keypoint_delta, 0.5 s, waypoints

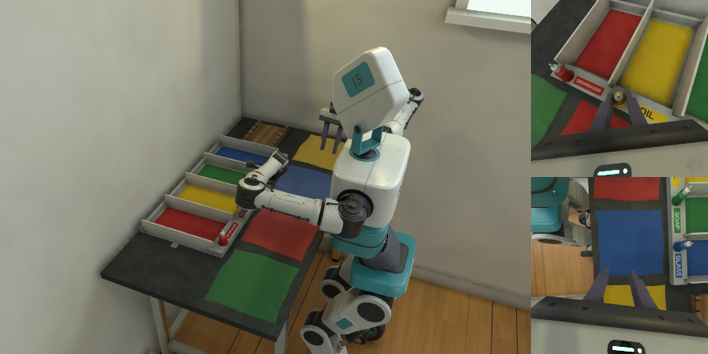R 282 1089 1658, -15 97 -22, -83 0 55, 46. L -82 1187 1369, -54 84 -10, -18 0 98, 29. Base. Camera 2058, 1 60 80, 100 -1 0

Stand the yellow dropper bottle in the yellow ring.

L500502499498501515503501488 B500500500
